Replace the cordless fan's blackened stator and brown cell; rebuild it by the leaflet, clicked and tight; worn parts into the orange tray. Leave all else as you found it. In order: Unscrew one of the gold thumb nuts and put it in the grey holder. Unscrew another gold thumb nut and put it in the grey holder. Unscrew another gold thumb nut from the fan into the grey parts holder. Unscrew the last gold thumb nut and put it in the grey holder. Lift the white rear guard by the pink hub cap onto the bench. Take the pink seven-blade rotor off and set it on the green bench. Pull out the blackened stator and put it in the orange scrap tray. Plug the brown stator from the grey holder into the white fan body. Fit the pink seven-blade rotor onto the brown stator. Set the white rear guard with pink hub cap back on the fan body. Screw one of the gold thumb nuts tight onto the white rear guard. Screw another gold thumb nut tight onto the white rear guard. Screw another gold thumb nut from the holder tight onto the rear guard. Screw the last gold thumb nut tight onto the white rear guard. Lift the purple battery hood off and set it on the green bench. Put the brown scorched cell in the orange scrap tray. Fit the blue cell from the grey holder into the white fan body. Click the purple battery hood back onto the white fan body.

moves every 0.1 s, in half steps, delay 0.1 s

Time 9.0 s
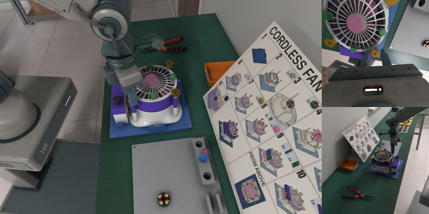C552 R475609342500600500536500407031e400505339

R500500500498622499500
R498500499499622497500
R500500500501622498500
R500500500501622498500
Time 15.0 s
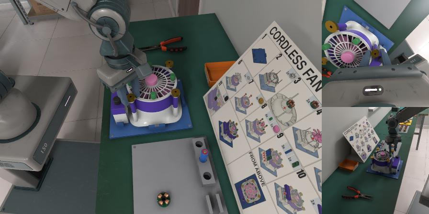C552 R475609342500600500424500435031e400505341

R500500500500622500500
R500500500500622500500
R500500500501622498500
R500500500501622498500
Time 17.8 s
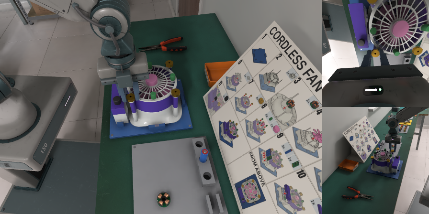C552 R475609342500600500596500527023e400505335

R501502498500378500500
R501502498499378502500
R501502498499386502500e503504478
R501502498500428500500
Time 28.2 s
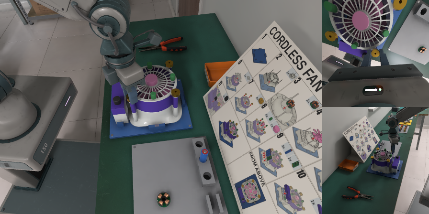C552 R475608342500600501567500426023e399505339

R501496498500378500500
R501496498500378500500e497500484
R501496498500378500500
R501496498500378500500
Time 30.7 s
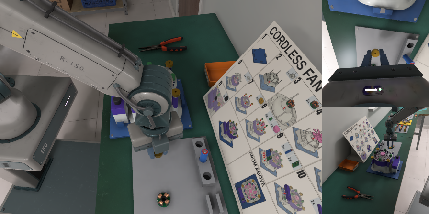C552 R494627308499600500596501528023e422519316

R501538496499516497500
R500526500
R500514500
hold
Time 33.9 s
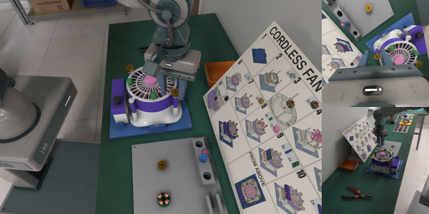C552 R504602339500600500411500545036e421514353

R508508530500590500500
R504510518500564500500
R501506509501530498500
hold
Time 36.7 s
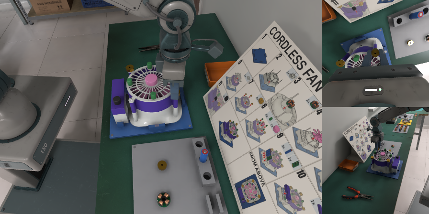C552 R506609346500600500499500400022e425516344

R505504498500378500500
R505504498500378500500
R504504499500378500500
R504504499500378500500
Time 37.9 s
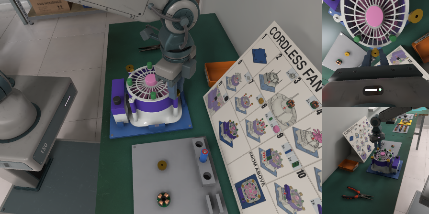C552 R506609346501600500547499588022e426519327

R501508498499464502500
hold
hold
R499508497499550502510
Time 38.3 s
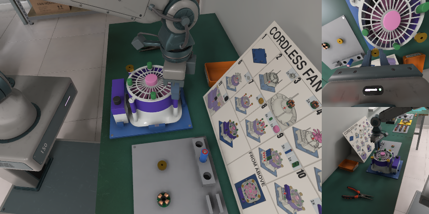C552 R506609346501600500515499599022e426520324

R499508497499600502509
R500502500500622500500
R500496500499622497500
R500498500499622497500
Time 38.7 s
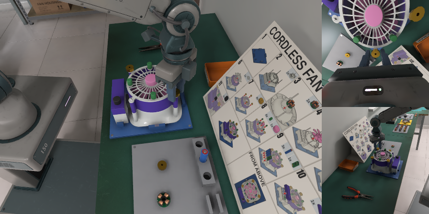C552 R506610346500600500566500575031e426519328

R499500502500622500500
R499500502500622500500
R500498500498622499500
R500498500499620497500
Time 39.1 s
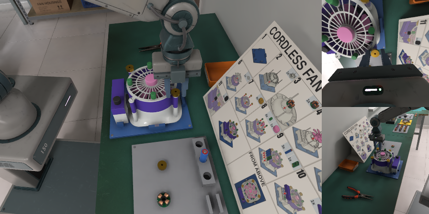C552 R506610346500600500600500495031e426517335

R500500500501620498500
R500500500501622498500
R501498498500622500500
R500498500500622500500
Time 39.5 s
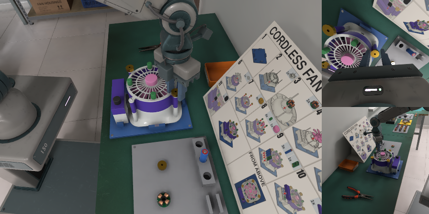C552 R506610346500600500559500419031e425516340

R500500500501622498500
R500500500501622498500
R500498500500622500500
R500500500500620500500
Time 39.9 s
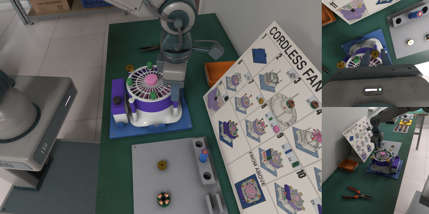C552 R506610346500600500474500404031e425516345

R499500502501620498500
R500500500501622498500
R500498500500622500500
R500500500500622500500
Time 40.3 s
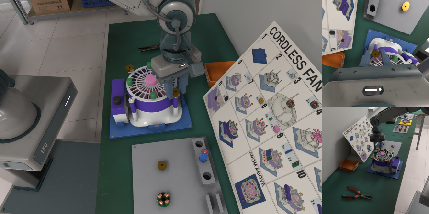C552 R506610346500600500408500460031e425516350

R500498500501622498500
R500500500501622498500
R500500500500614500500
R500500500500572500500
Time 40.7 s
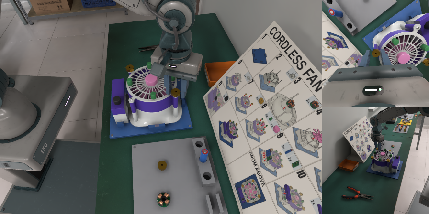C552 R506610346500600500411500546031e425517356

R500500500500518500469
R500500500500454500500
R501500498498406499500
R501500498498382499500
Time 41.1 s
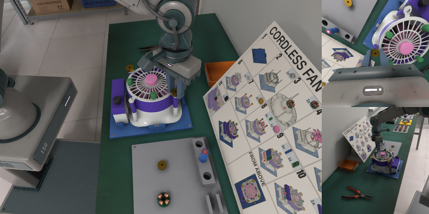C552 R506610346500600500421499561023e425517357

R501500498500376500500
R503500497499376502500
R503500497499378502500
R503502499500378500500
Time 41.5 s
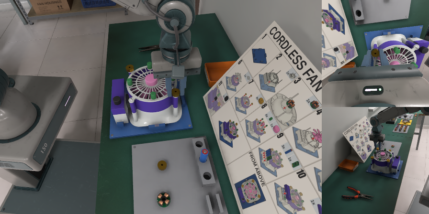C552 R506610346500600500402500479023e425516352

R503502499500378500500
R503502499500378500500
R503502499500378500500
R501502498499378502500
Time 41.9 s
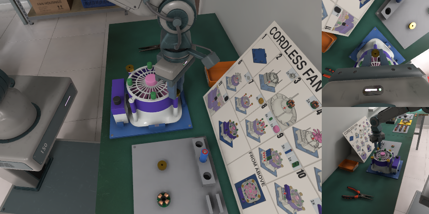C552 R506609346500600500455500411022e425516347

R501502498499378502500
R501502498499376502500
R501504498499376502500
R501504496499378502500
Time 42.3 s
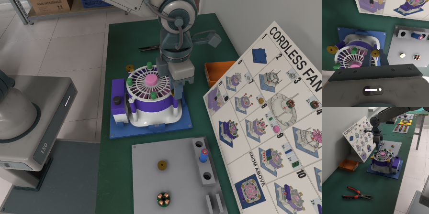C552 R506609346500600500542500409022e425516341

R501504496499378502500
R501504496499378502500
R501504496499378502500
R501506496499378502500
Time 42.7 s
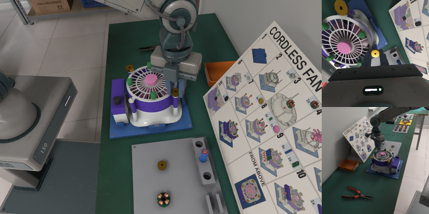C552 R506609346500600500597500475022e425517336

R501506496499378502500
R501506496499378502500e507512462
R501506496499378502500
R501506496499378502500
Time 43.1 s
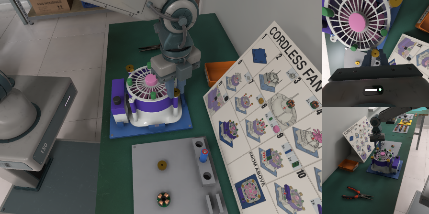C552 R506609346500600500580500560022e425518330

R503508497499386502500
R503508497499426502500
R503508497499472502500
hold
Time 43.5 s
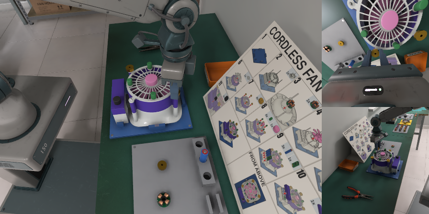C552 R506609346500600500517500598022e426520324

hold
R503506497500550500510
R503506497498600499509
R500502500498620499500
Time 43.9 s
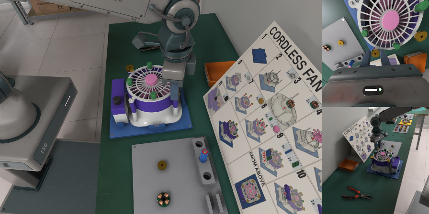C552 R506609346500600500528500596032e426520324

R497498501499620497500
R500498500499622497500
R500498500501622498500
R500498500501622498500
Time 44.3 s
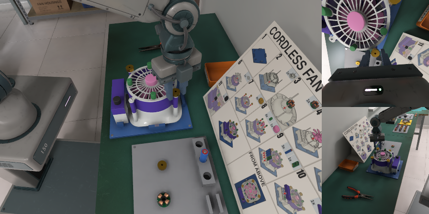C552 R506610346500600500592500539031e426518331

R500498500500622500500
R499500502500622500500
R500500500499622497500
R500498500499620497500
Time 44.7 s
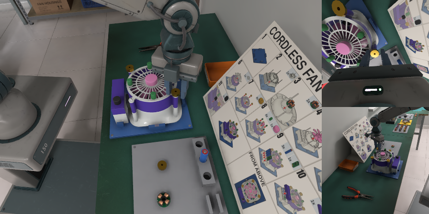C552 R506610346500600500588501452031e425517337

R500498500501620498500
R500500500500622500500
R500500500500622500500
R500500500501622498500
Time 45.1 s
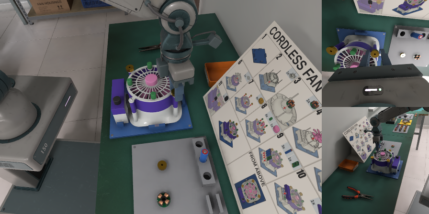C552 R506610346500600500518500402031e425516342

R500498500501622498500
R500498500501622498500
R500500500500620500500
R498500499500620500500
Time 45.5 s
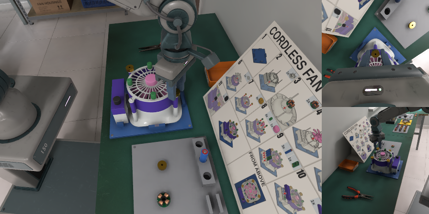C552 R506609346500600500435500424031e425516348

R500500500501622498500
R499500502501622498500
R499500502501622498500
R500498500500622500500
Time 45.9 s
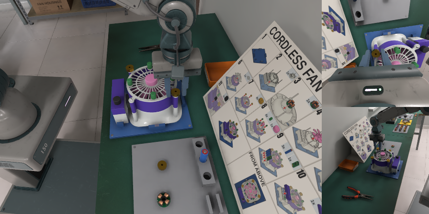C552 R506610346500600500400500503031e425516353

R500498500500614500500
R502500501500572500500
R500500500500518500469
R501500498500454500500
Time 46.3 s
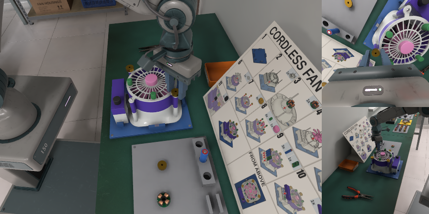C552 R506609346499600500429500571031e425517357

R501500498500406500500
R501500496500382500500
R501500496500376500500
R501502496500376500500
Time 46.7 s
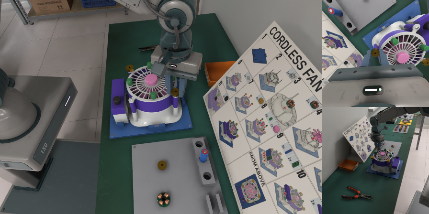C552 R506609346499600500403499524023e425517354

R501502496500376500500
R503502497500376500500
R503502497500376500500
R503502497498376499500
